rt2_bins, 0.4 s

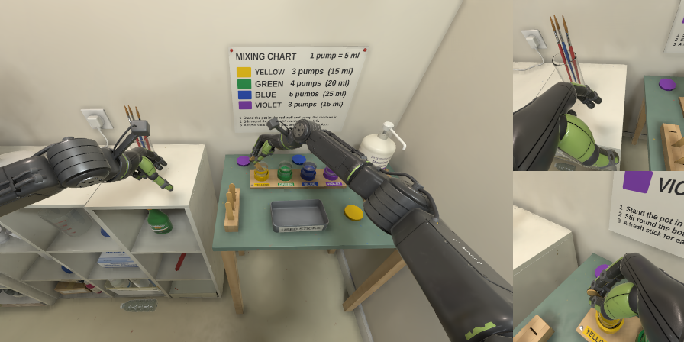R 671 9 104, -18 54 -82, 95 31 0, 0, tips 15 40 124, 24 51 126, 6 53 125, -9 40 60, -21 39 54. L 500 246 194, 23 -40 -89, -86 -51 0, 80, tips 15 1 124, 24 -94 125, 6 -94 125, -10 -40 66, -21 -39 60. Base. Head 0 43. Camera 107 2 578, 73 0 -68, 0 -100 0

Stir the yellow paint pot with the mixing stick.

0 129 124 136 141 127 112 255 128 128 128 128 128 128 128 128 128 128 128 126 128 129 127 128 128 128 128 128 128 43 128 128 128 128 128 128 128 128 128 128 128 128 128 128 128 128 128 128 128 128
